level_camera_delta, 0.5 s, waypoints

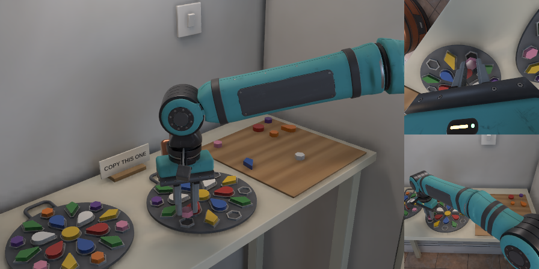R -43 551 822, 0 100 1, -97 0 -25, 22. Camera 597, -1 42 91, 100 2 0

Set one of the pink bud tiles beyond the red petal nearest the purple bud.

R498504494499502500478
